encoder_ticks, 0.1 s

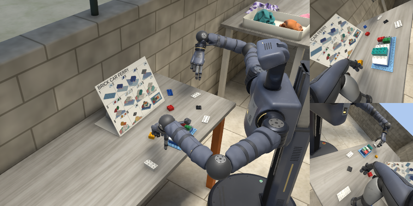R joints 100 95 -83 104 128 -92 -65, 358 -422 164, 0 0 -100, 18 98 0, 76, tips 15 1 124, 24 92 125, 7 92 125, -10 40 66, -22 39 59. L joints 91 46 -88 98 104 -57 -23, 539 111 89, 1 -1 -100, -32 95 -1, 81, tips 15 1 124, 24 -95 125, 6 -94 125, -10 -40 65, -22 -40 59. Torso joints 508. Base. Camera 472 1349 1177, 7 -82 -57, -100 -9 0
3191,3132,1101,3233,3504,997,1314,76,15,1,124,24,92,125,7,92,125,-10,40,66,-22,39,59,3079,2572,1045,3168,3231,1401,1792,81,15,1,124,24,-95,125,6,-94,125,-10,-40,65,-22,-40,59,508,0,0,2048

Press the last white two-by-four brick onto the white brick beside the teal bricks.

3187,3134,1096,3236,3502,1004,1309,76,15,1,124,24,92,125,7,93,125,-10,40,66,-21,39,59,3092,2628,1010,3195,3119,1450,1987,80,15,2,124,24,-94,125,6,-95,125,-10,-40,65,-21,-40,59,512,0,0,2048
